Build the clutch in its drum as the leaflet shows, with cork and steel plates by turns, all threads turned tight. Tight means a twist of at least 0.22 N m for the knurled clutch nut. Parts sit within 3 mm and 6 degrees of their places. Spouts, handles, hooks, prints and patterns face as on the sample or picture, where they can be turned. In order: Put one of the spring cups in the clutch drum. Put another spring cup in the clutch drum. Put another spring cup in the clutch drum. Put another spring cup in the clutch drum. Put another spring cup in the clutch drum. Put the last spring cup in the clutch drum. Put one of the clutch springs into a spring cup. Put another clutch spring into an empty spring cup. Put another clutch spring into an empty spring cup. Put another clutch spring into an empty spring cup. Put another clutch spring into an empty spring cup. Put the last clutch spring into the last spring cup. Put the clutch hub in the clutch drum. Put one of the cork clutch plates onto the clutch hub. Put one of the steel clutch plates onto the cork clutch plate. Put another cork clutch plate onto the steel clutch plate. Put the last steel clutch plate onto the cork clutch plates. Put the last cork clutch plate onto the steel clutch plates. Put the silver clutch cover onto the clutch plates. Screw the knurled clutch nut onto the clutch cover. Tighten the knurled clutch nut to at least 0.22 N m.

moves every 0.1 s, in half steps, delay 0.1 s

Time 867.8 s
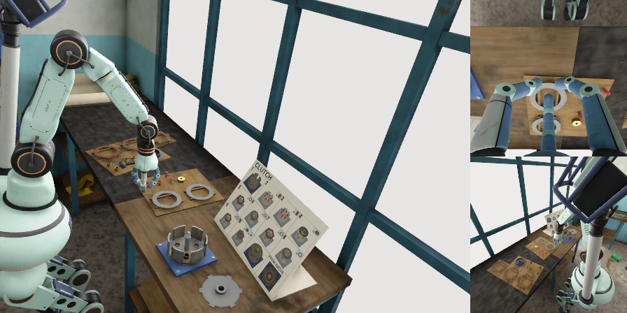C529 R438709547500600499491501600025t500479647i518510647m482510646e384582527

R437512584
R437512584
R437512584
R438512585
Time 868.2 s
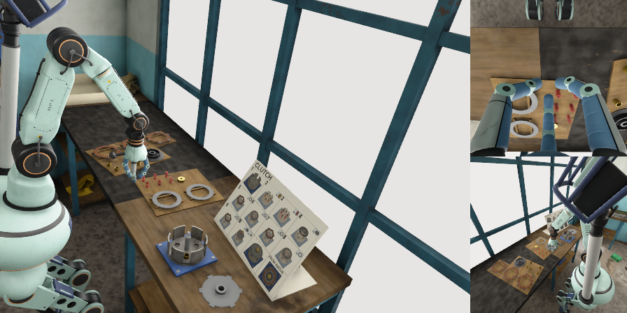C529 R424712565500600500491500600025t500479647i518510647m482510646e382582531

R438512585
R438512585500500500500
R438512585
R437512587502500501500
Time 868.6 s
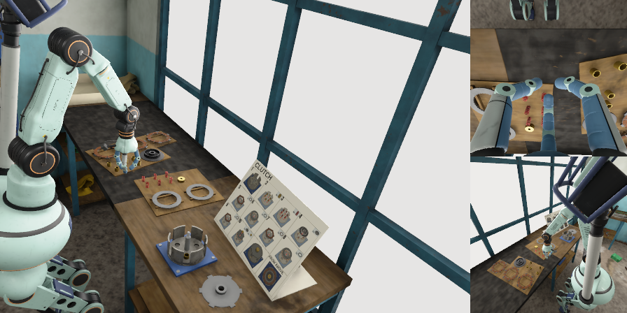C529 R410714584500600499491501600025t500479647i518510647m482510646e381584539

R439514583
R446516575
R460520558
R477524535
